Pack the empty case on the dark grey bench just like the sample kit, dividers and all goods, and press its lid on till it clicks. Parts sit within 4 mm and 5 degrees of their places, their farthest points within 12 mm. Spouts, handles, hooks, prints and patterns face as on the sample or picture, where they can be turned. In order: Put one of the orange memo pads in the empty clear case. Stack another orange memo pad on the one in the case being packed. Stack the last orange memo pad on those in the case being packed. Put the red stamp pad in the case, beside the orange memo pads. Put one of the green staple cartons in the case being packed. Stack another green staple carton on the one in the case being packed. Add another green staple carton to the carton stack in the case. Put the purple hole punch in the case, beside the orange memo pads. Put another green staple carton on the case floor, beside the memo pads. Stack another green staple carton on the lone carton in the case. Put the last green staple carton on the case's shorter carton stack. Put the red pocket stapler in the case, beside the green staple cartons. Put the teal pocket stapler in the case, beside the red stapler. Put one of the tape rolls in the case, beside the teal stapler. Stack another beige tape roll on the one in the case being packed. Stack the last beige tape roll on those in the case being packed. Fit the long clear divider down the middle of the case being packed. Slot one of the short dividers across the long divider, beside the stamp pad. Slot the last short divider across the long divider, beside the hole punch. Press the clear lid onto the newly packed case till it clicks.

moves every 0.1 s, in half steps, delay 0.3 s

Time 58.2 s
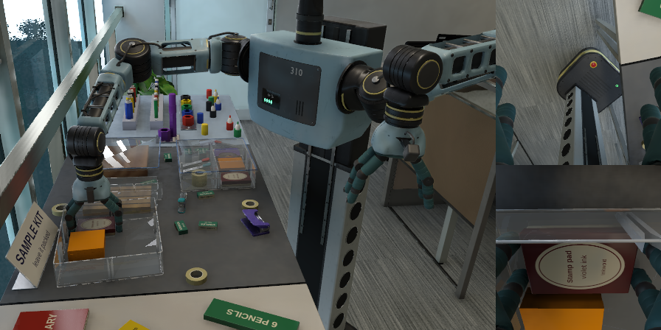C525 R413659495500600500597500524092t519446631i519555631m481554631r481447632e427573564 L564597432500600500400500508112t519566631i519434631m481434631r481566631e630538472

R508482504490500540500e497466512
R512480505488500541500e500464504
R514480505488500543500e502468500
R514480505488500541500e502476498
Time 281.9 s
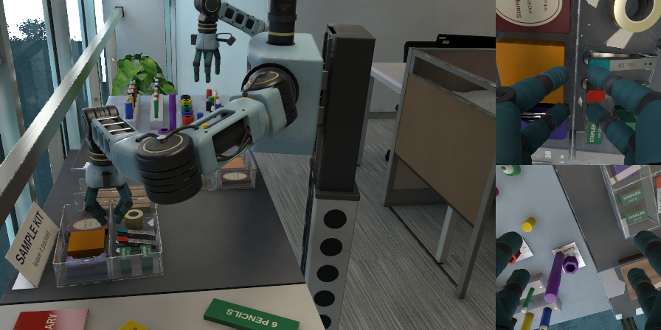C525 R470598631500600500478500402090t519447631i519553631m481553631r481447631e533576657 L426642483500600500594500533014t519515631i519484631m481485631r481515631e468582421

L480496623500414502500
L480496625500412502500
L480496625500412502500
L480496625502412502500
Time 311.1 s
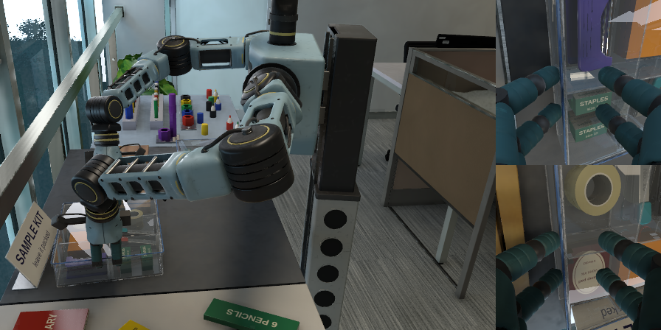C525 R420646505507594466522465409029t519478631i519524631m481524631r481478631e450575589 L433647451491594534478465591030t519524631i519478631m481478631r481524631e504571404

R502508498t500497500r500498500 L500510506m500499500r500501500
R502502498t500497500 L500504506t500502501i500499500r500501501
R502496498i500501501r500499500 L500498504
R502492498r500499500 L502494504t500503501i500499500r500502501
R502488500i500503501r500499500 L502490506m500500499r500502501
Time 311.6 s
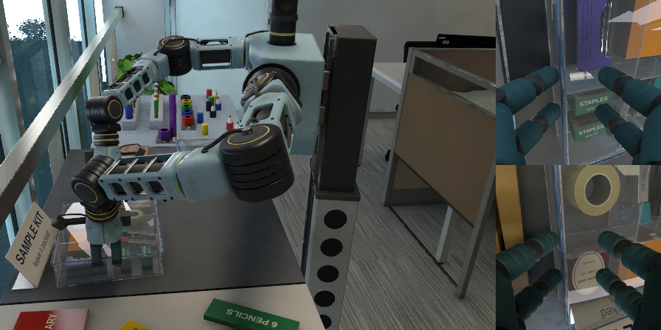C525 R420646505508594466522465409031t519475631i519523631m481524631r481476631e450575589 L433647451491593535478464591031t519523631i519477631m481476631r481523630e504571404

R502486500 L502488506
Rt500501500i500501500 L502488504r500501500
R504490502 L504490504t500499500m500501500
hold
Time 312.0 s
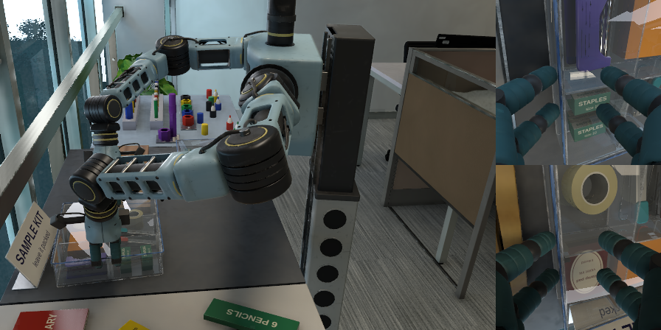C525 R420645504508594467522466409034t519474631i519525632m481525631r481474631e450574589 L433646452492594534478465591035t519526632i519475631m481475631r481525632e505571404

hold
Rr500501500
L502498502i500502500
Lm500502500
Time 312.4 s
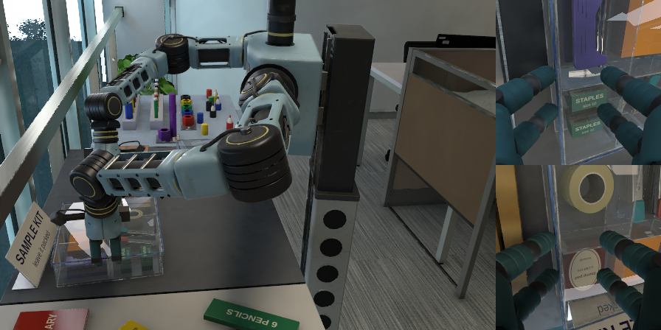C525 R420644504508594467522466409034t519474631i519525632m481525631r481474631e450573589 L433645452492594534478465591035t519525632i519474631m481474631r481525632e505571404

hold
L502498502m500503500
Li500503500
Rt500501500r500502500
R502500504
Rt500502500
Li500503499
Rr500501499 Lm500503499
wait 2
R502494510t499488500i500511500m500512500r500489500 L504492496t500511500i500491500m500491500r500511500
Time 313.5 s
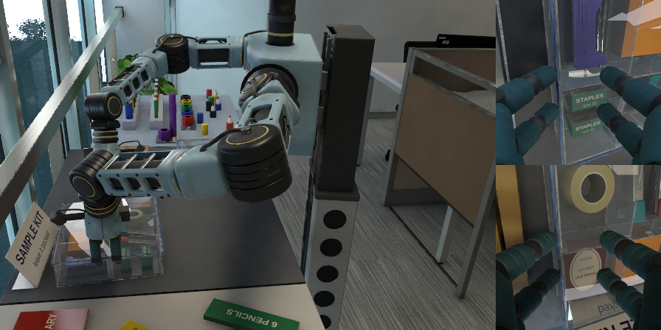C525 R420644505508594467522466409033t519476631i519525632m481525631r481476631e450574589 L433645452492594534478465591034t519525632i519475631m481475631r481525632e505571404

R499486516t499473499i500523499m500523500r500477500 L506484490t500523499i500475499m500475499r500523499
R497466524t500463498i500533499m500534500r500466500 L507466480t500533499i500462498m500462498r500533499
R495446530t500472500i500533499m500532500r500468500e501468524 L509448474t500528500i500466499m500466499r500532499e512488499
R494426536t501484500r500477499 L510426468e530476499
R494414540t500493500i500512499m500512499r500488499 L512414465t500510500i500491500
R496422536 L512422469m500497500
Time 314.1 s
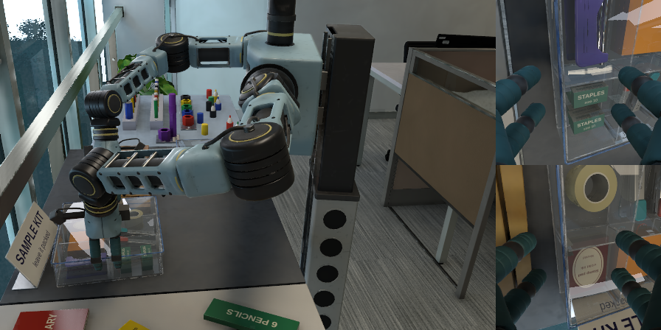C525 R420642507508594467522466409087t518445631i519549632m481549632r481451632e450571592 L433642450492594534478465591087t519552632i519449631m481449631r481549632e507569404

R497440528 L509440476
R497464516 L507464486
R500482508
hold
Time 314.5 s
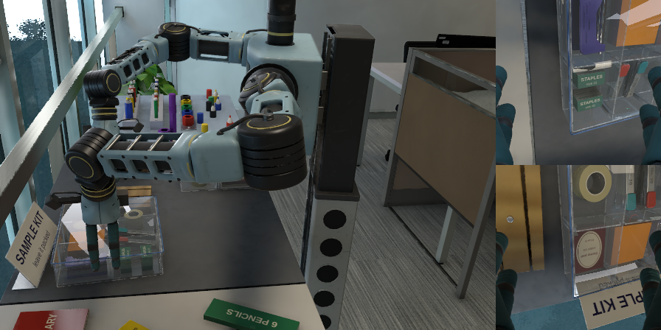C525 R419629512507594467522466409111t518434631i519566631m481566631r481434631e450565598 L435630444492594534478465591112t519566632i519434631m481433631r481566631e512565404

hold
L502498502
hold
hold
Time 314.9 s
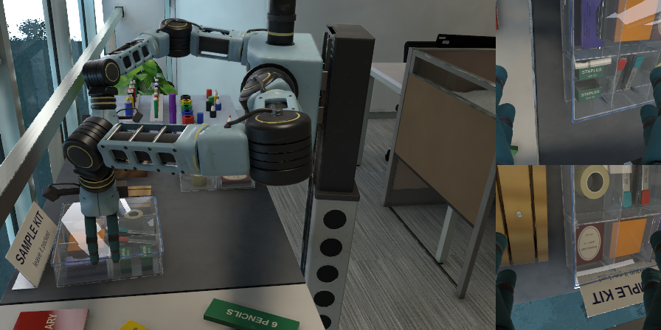C525 R418626514508594467522466409111t518434631i519566631m481566631r481434631e451564599 L435627443492594534478465591112t519566632i519434631m481434631r481566631e513564404

hold
hold
L502498504
hold
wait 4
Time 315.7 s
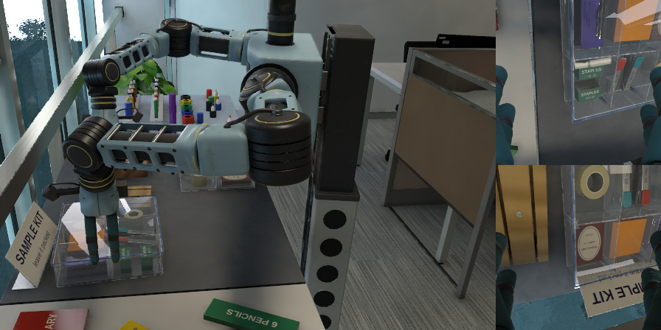C525 R418626514508594467522466409111t518434631i519566631m481566631r481434631e451564599 L435627443492594534478465591112t519566632i519434631m481434631r481566631e513565404

hold
hold
hold
hold
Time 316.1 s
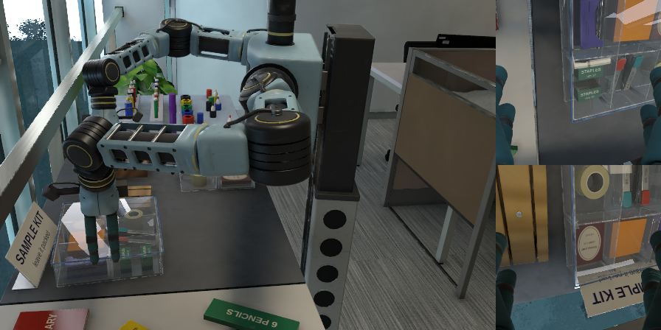C525 R418626514508594467522466409111t518434631i519566631m481566631r481434631e451564599 L435627443492594534478465591112t519566632i519434631m481434631r481566631e513565404

hold
hold
hold
hold
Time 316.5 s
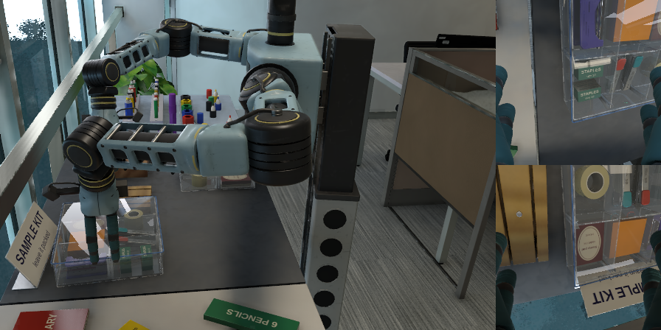C525 R418626514508594467522466409111t518434631i519566631m481566631r481434631e451564599 L435627443492594534478465591112t519566632i519434631m481434631r481566631e513565404

done
